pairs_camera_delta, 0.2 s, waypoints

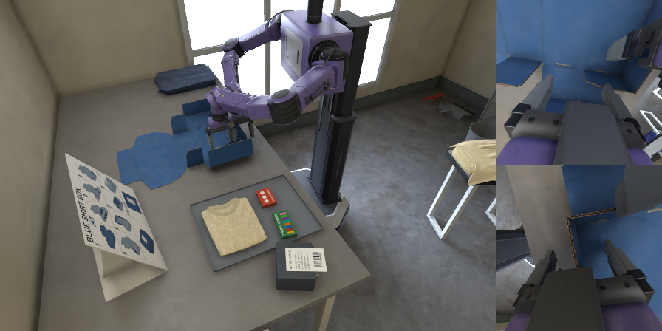R -29 -128 1446, 18 90 39, -92 29 -26, 94. L -108 -102 1336, 5 74 67, 92 -30 26, 94. Base. Camera 894, -5 -75 -66

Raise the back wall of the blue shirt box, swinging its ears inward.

R: position x=+0 y=+1 z=+1 rotation rx=-0.1 ry=+0.0 rz=+0.1 grip=+1 | L: position x=+1 y=+1 z=+1 rotation rx=-0.2 ry=-0.2 rz=+0.3 | base forward=+0 left=+0 turn_left=+0.0
